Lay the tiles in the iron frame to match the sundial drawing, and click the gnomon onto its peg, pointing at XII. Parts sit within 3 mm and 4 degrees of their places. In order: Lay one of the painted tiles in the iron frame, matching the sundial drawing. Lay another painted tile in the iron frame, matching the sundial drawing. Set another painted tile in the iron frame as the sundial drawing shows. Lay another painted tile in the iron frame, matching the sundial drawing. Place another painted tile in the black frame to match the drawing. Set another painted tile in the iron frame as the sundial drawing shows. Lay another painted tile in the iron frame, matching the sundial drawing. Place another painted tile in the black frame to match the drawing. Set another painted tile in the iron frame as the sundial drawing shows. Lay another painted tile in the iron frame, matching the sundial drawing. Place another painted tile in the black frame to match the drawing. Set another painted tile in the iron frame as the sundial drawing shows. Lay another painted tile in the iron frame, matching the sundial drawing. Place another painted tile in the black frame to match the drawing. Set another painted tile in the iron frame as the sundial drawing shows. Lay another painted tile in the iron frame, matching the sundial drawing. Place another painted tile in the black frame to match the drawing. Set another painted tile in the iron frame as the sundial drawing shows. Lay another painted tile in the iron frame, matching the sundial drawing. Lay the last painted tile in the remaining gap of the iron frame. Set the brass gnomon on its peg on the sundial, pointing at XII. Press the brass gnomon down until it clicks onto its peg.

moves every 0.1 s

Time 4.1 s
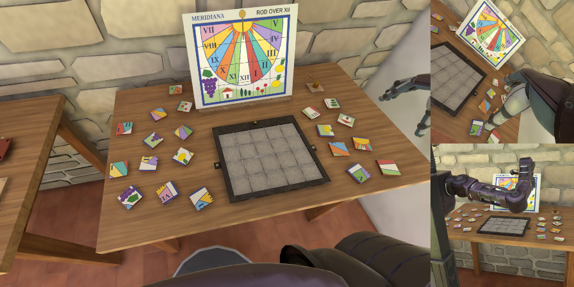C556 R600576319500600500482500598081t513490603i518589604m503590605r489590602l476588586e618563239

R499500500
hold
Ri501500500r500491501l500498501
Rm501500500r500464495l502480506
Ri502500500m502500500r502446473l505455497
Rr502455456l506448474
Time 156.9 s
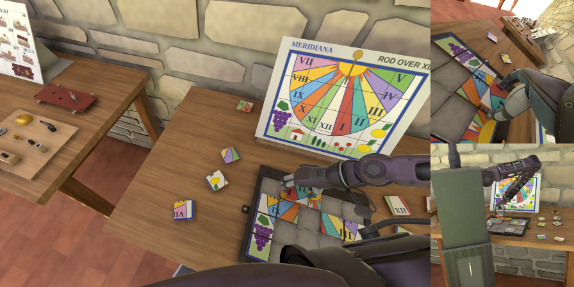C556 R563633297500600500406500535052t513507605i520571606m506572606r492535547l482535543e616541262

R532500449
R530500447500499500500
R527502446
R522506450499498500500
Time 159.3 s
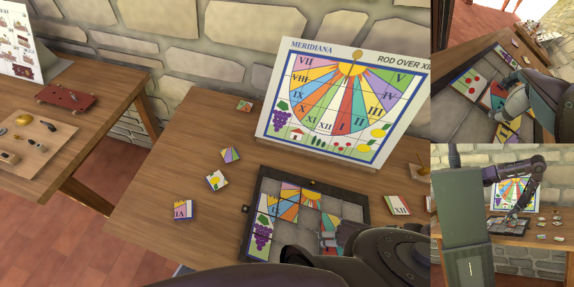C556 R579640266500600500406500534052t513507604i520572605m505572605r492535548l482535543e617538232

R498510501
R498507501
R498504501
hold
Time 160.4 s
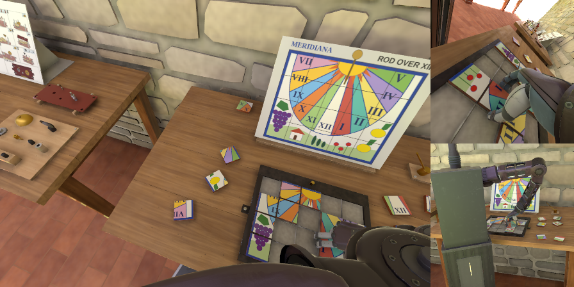C556 R579643266500600501406500534058t513504604i520574605m505574605r492535548l482535543e617541233

Ri500505500m500504500r500498503l501498502
Rt500498500i500502500r500497503l500499502
Rr500499505l500499504
R499498500l500499504
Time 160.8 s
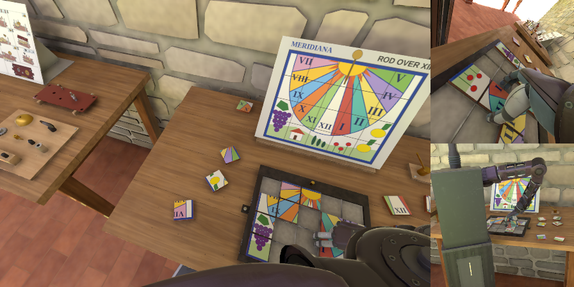C556 R579643266500600501406500534064t513501604i520578605m505577605r492533553l482534546e617541233

R499493500l500500503
R499490501r500500502l501499503
R499490501l500500501
R499493501l500500501
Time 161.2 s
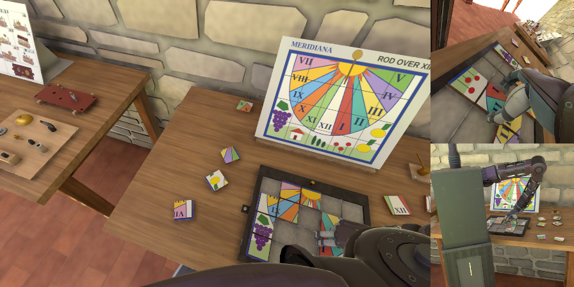C556 R579640266500600501406500534064t513501604i520578605m505577605r492533555l482533550e617539232

R499496500
R499498500
hold
hold
R498496507t500495500i500505500m500506500
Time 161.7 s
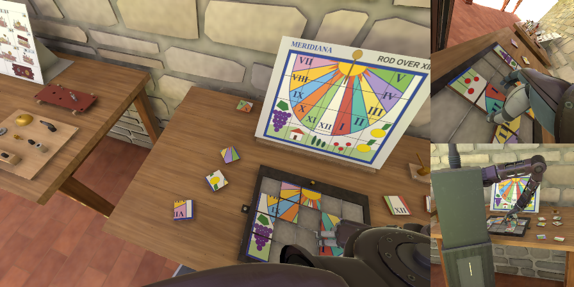C556 R579639266500600501406500534064t513501604i520578605m505577605r492533555l482533550e616538232

R497492515
R495489528
R492488538t500498500
R488489548e503499536
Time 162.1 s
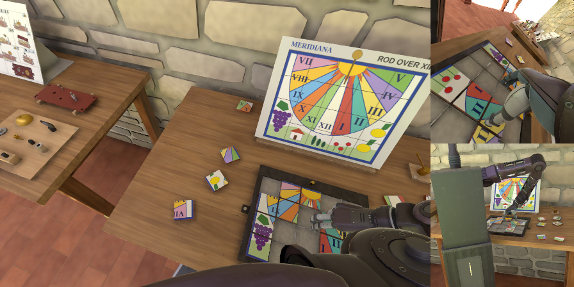C556 R578635277500600500406500533074t512496604i520582605m505583605r492533555l482533550e617537237

R484491554
R480495555500502500500
R477498555500505500500
R473499554500509500500
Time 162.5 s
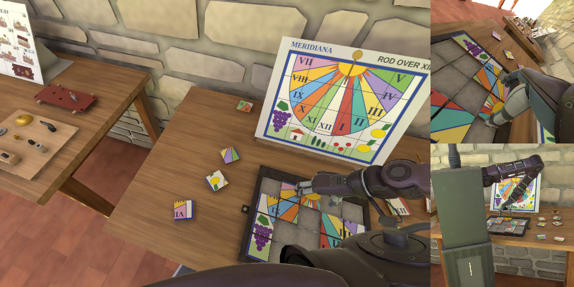C556 R571634297500600500407500537075t512495604i520582605m505583605r492533555l482533550e618540253

R469499551500513500500
R467499546500516500500
R466499541501517500500
R463499539501519500500
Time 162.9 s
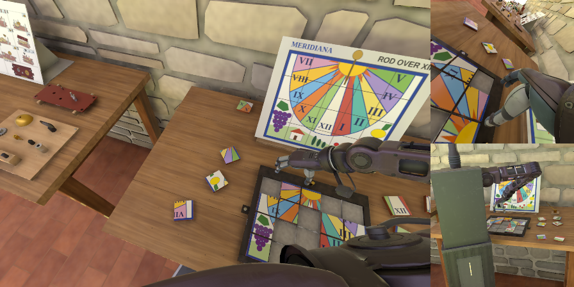C556 R559634314500600499416501554075t512496604i520582605m505583605r492533555l482533550e617550263

R459499539501520500500
R455499537501521500500
R452499535501521500500
R449499532501522500500
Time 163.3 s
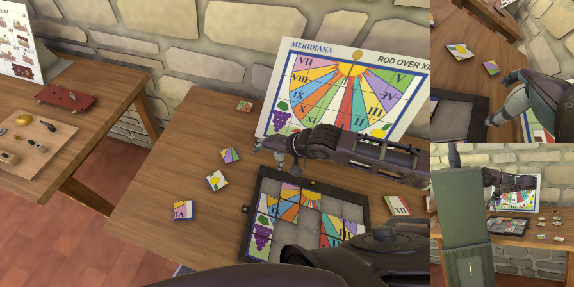C556 R542634328499600499433500575075t512496604i520582605m505583605r492533555l482533550e612572271

R447499529501522499500
R448501524501520499500
R451504519501517499500
R460508513501514499500
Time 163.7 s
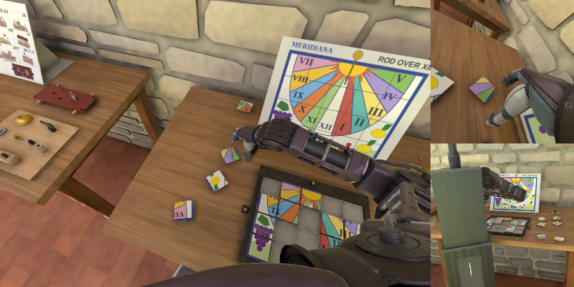C556 R524635337500600500455500589075t512496604i520582605m505583605r492533555l482533550e596594282

R470510508501511500500
R481509504500507500500
R489507502500503500500
R494504500
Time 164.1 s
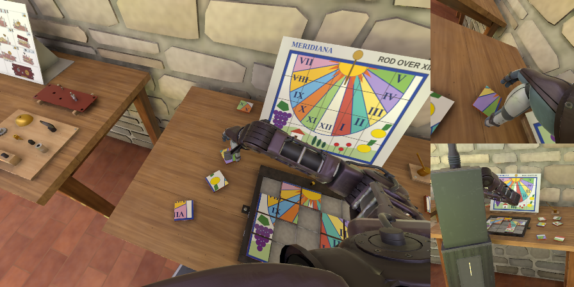C556 R518638339500600500462500593075t512496604i520582605m505583605r492533555l482533550e586602285

hold
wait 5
R500500499
hold
hold
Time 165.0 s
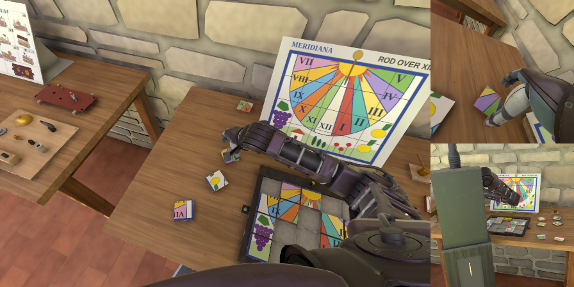C556 R518639339500600500462500593075t512496604i520582605m505583605r492533555l482533550e586602285

hold
R499508499501501500500t500506500i500493500m500495500
R499517499
R499521498i500493500m500495500
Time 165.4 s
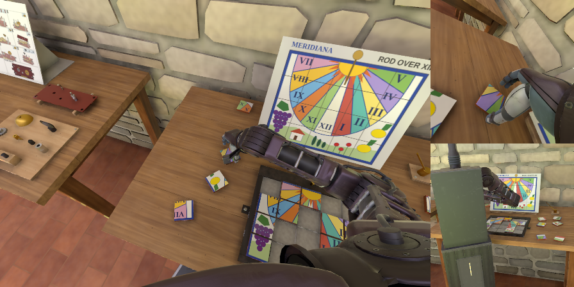C556 R517643338500600501463499593065t513501604i520576605m505579605r492533555l482533550e586604284

R499517499t500505500i500493500m500495500
R499512499t500505500i500493500m500495500
R499508500t500505500i500494500m500495500
Rt500505500i500499500m500495500
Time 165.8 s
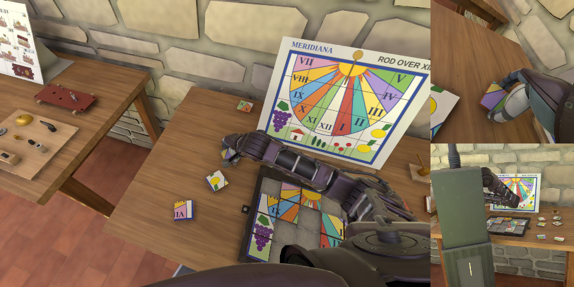C556 R517647339500600501463499593055t513505604i520571605m505574605r492533555l482533550e585605282

R499502500t500500501m500495500
R499501499t500499500m500495500
Rt500501500i500499501m501500500
Rt500508500i500496501m500499500
Rt501513499i500494500m500497499r500500498l501500498
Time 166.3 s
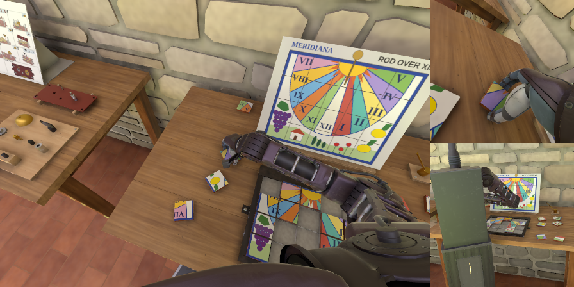C556 R517648338500600501463499593053t512505605i520571606m505571605r492533555l482533550e585606282

Rt501514499i500493499m500495499
Rr500500497
Ri499492499m500494499l501500498
Rr500500498
Rr500500498l500500498
R499494500t501511500i499494500m500495500r500500498l500500498
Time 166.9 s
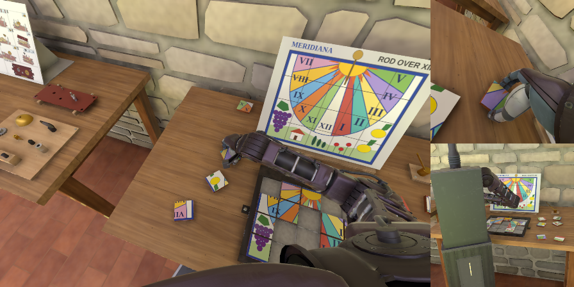C556 R517648338500600501463499593052t513506604i520570605m505571605r492533551l483533546e585606282

R499484500m500496500r500500498
R502473498500499500500t501510500r500500498l500500498
R508465494500496500500r500501498e517480507
R518462488500493500500t500509500i500495500l500501499
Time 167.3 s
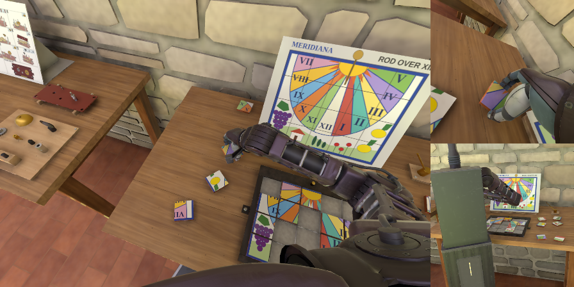C556 R519637337500600501460499592052t513506605i520570605m505571605r492534549l482533544e588602284

R529461482500489500500
R539467475499485500500r499501499
R547476470499481499500t500509500l500501499
R551486467499480499500
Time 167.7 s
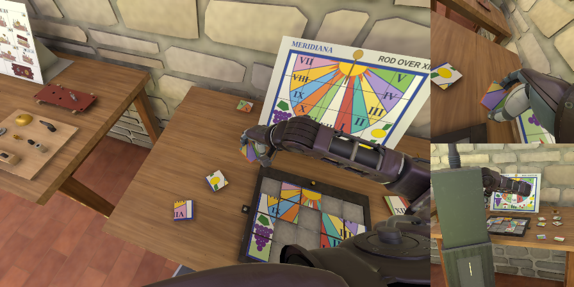C556 R534626328500600501443500582052t513506605i520570605m505571605r491535548l482535543e604585278

R552493466499479500500m500497500r500501500l500501500
R552497466499479500500t501508500
R552499466499478500500
R549499469499481501500
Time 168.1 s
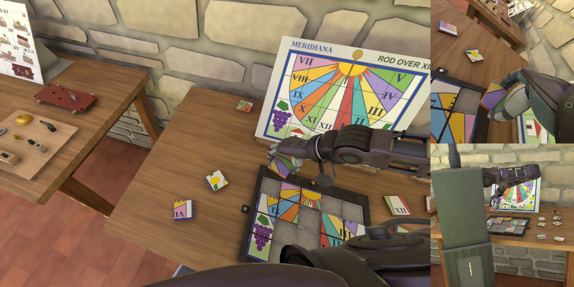C556 R554625315500600500422501563052t513506605i520570605m505571606r492535548l482535544e617553265

R542499475500484501500e499442484
R537500480501487500500e499465483
R536501480501488499500e502485475
R541502475500487499500e504496466
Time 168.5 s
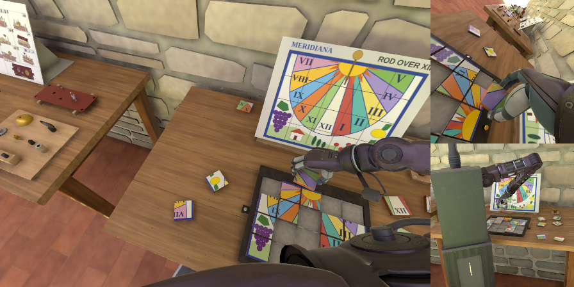C556 R569625306500600500412500548052t513506605i520570605m505571606r492535548l482535544e617537257

R545504471500486500500
R544511471500488501500
R538519475500491500500
R530526481499494500500
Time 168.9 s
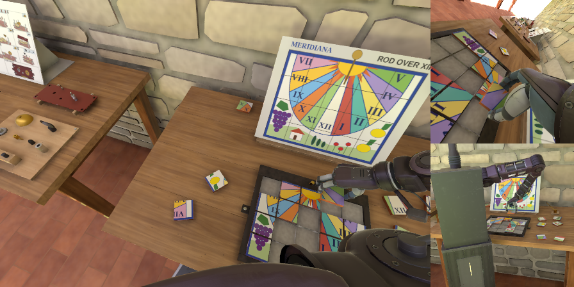C556 R585630296499600501406499535052t513506605i520570605m505571606r492535548l482535544e618538246

R521527487
R511522493
R505515496
R501508498
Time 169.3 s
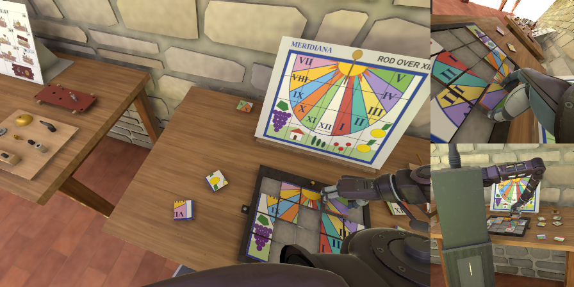C556 R589638293499600500406499534052t513506605i520570605m505571606r492535548l482535544e618543247

hold
R499500500500500499500
hold
hold
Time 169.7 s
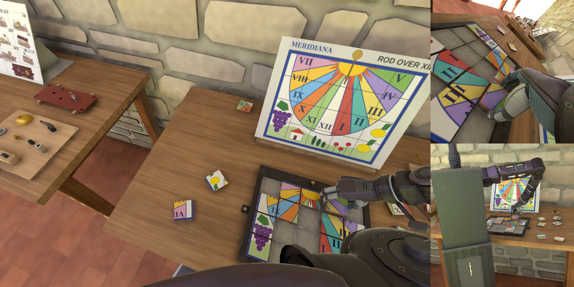C556 R589639293500600500406500534052t513506605i520570605m505571606r492535548l482535544e618543247

hold
hold
hold
R499499501
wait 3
R499504501497500505500
R499508502493499509500
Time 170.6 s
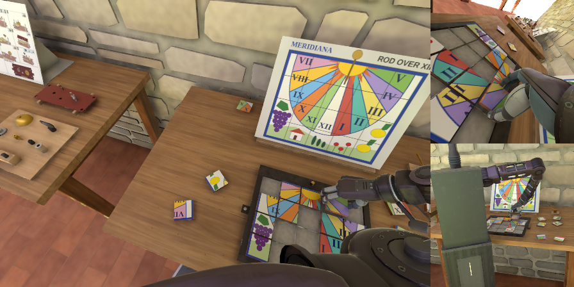C556 R589639293498600499406499534052t513506605i520570605m505571606r492535548l482535544e619544248

R499510504493500510500
R499508503494500508500
R499505501
R499503500
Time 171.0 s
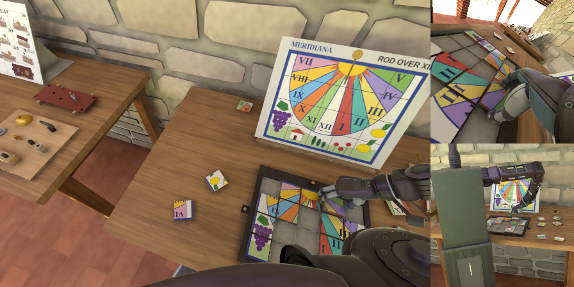C556 R589642293487599491406491534052t513506605i520570605m505571606r492535548l482535544e618549252

hold
R499500502
hold
hold
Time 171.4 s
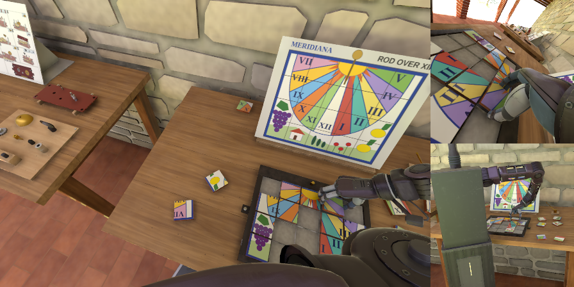C556 R589643294487599491406491534052t513506605i520570605m505571606r492535548l482535544e619549253

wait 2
Rt500504500i500498500m500498500
Rt500501500i500499500m500499500
Rt500498500i500502500m500502500
Rt500496500i500505500m500505500
Rt500496500i500505500m500505500
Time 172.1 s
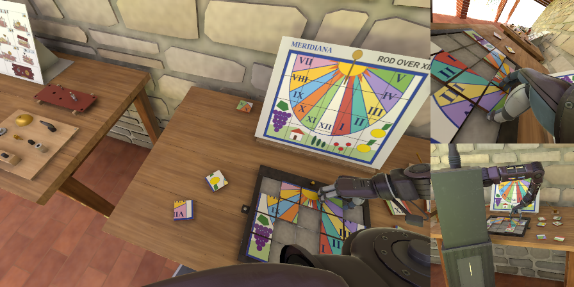C556 R589643294487599491406491534056t513503605i520572605m506572605r492535548l482535544e619549253

Rm500504500
Rt500499500i500503500m500503500r500500501l500500501
Rr500499504l501498503
R499497500r500499503l500499503
R499493500
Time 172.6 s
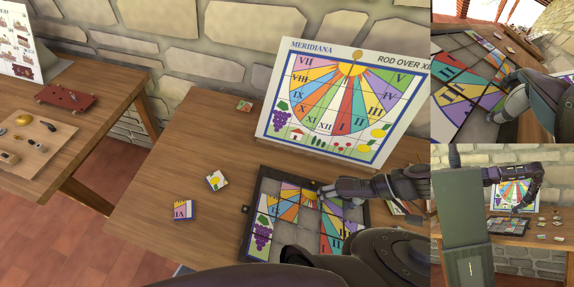C556 R589642294487599491406491534064t513501605i520577605m506577606r492534551l482534546e619549252

R499490500r500500502l500498503
R499489500l501499503
R500492500
R499496500r500500502
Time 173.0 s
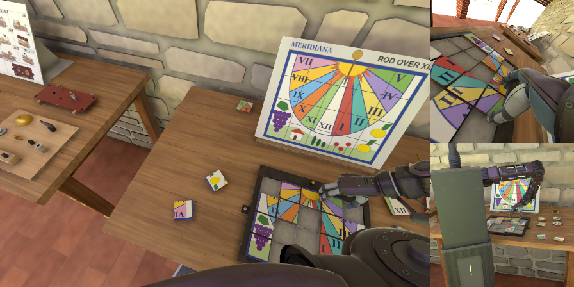C556 R589639294487599491406491534064t513501605i520577605m506577606r492534553l482533549e619547250

Rl500500501
hold
Rr500500501
R498498501t500495500i500506500m500506500
R493491504501500499500r500499501
R487483508502500498500
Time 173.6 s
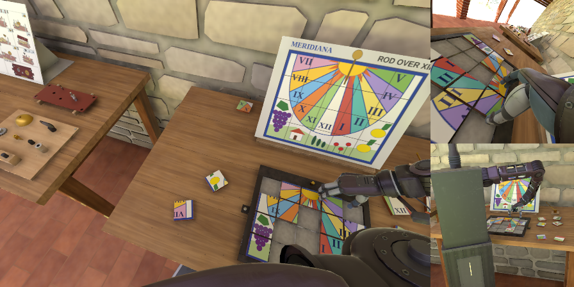C556 R588638294488599491406491534072t513497605i520582605m506581606r492534555l482533550e619547250

R476475514503502496500t500498500
R466472520504505494500
R457474527504509493500
R453481531504513493500
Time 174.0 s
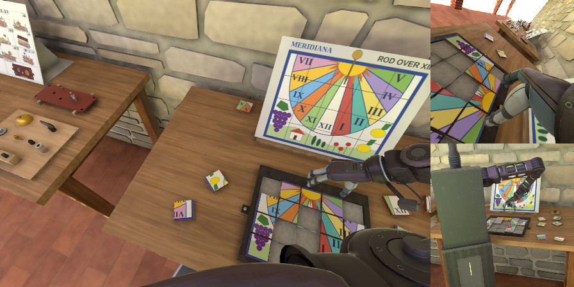C556 R578628302495600496408497539075t513495605i520583605m506583606r492533555l482533550e618542249

R454489532503515495500
R458494531502516497500
R459498531501517498500
R458499535501519499500
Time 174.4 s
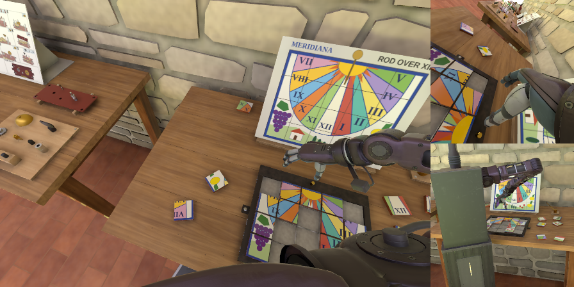C556 R562625313500600499417501556075t513495605i520583605m506583606r492533555l482533550e618546259

R457500541501521500500
R458500546501522500500
R461500548501522500500
R464499549501522500500e472556539
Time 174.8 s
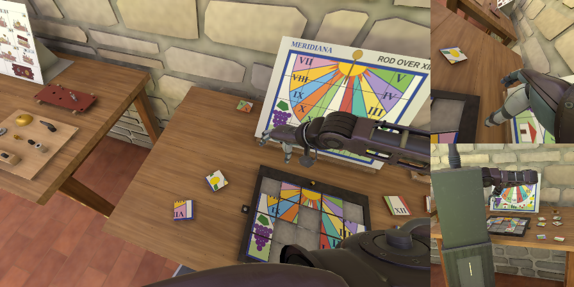C556 R548625328500600500432500574075t513495605i520583605m506583606r492533555l482533550e613566272

R468500550500521499500
R471500552500521499500
R475500554500521499500
R479500557501521499500
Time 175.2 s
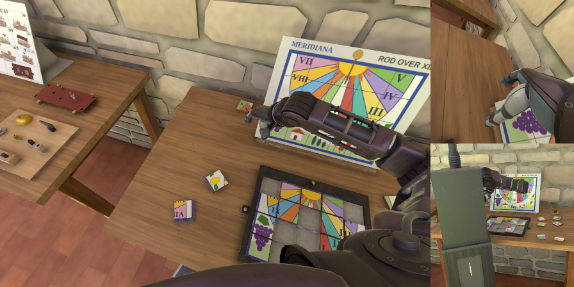C556 R536625350499600500458500591075t513495605i520583605m506583606r492533555l482533550e599583287

R484501558500521499500
R489501558500521499500
R495501558500521499500
R500502558501520499500
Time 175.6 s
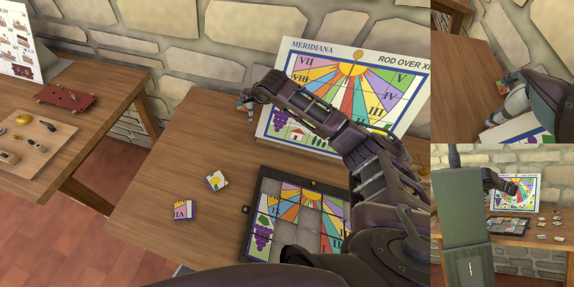C556 R531625372499600499485501599075t513495605i520583605m506583606r492533555l482533550e582589300

R505506556501519499500
R508514551501518499500
R509521542501515499500
R509527531501512499500
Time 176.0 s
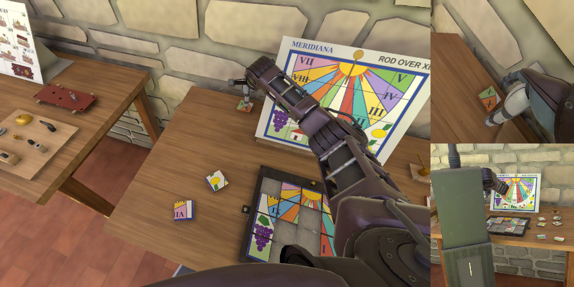C556 R534630392499600500508501600075t513495605i520583605m506583606r492533555l482533550e567588309

R507526520501508499500
R505521510500505499500
R503513504
R501506501
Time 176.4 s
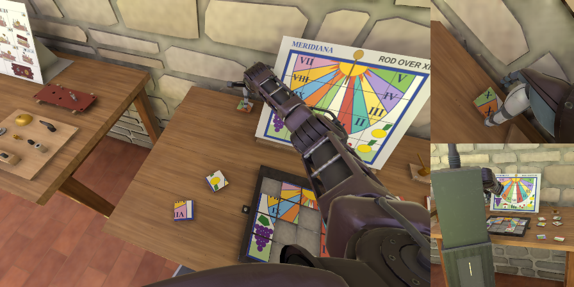C556 R536637397499600499516501599075t513495605i520583605m506583606r492533555l482533550e559588312

R500502500501500499500
hold
hold
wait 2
R500499498
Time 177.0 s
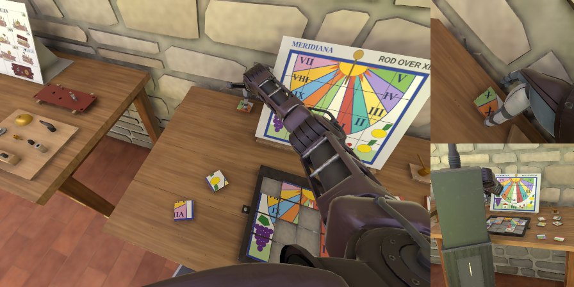C556 R536639398500600500516500599075t513495605i520583605m506583606r492533555l482533550e558588312

hold
R500498498
hold
hold
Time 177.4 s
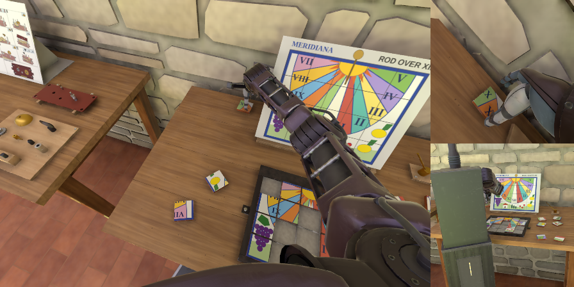C556 R536638397500600500516500599075t513495605i520583605m506583606r492533555l482533550e559588312

hold
R500508499t500504500i500495500m500496500
R500517499501500500500
R499521498m500496500
R499517499t500503500i500496500m500495500
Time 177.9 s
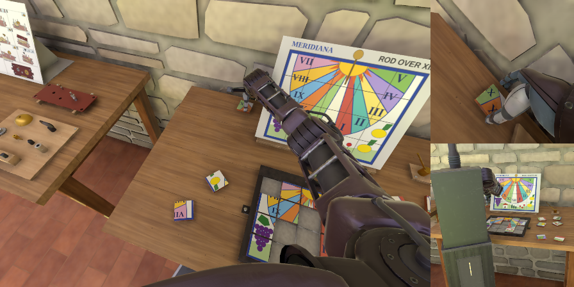C556 R536644397500600501516499599067t513499605i520579605m506580606r492533555l482533550e557590311

R499511499t500504500i500495500
R499506499m500495500
R499503499t500503500i500496500m500495500
R499501499t500503500i500495500m500495500
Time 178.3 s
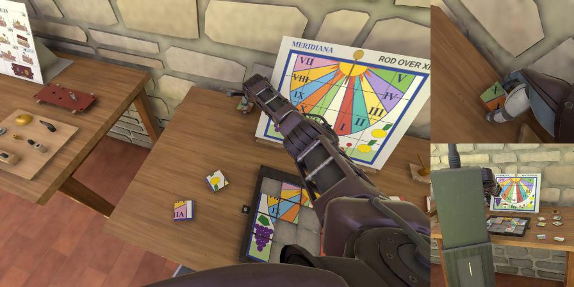C556 R536647397500600501516499599060t513503605i520574605m506575606r492533555l482533550e555591311

Rt500503500i499500500m500495500
Rt500499500i500501500m500495500
Rm500495500
Rt500501500i500499500m500499500
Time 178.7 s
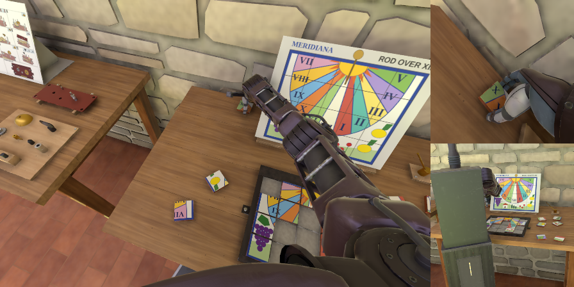C556 R536647397500600501516499599057t513502605i520574605m505569606r492533555l482533550e555591311

Rt500508500i500497500m500498499r500500499l500500499
Rt500513500i500494500m500497499r500500497l500500498
Rt500514500i500494500m500495499l501500498
Ri499493500m500493499l501500498
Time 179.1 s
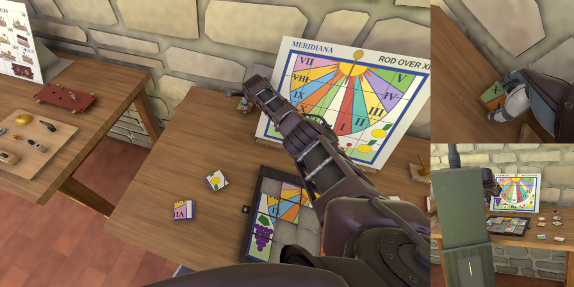C556 R536647397500600501516499599054t513505605i520573605m506570605r492533553l482533548e555591311

Rr500500498l501501498
R500494499t501510500r500500498l500500498
R500484499i500495500m500494499r500500498l500500498
R499473497500499500500t501509500m500495499r500500498l500500498
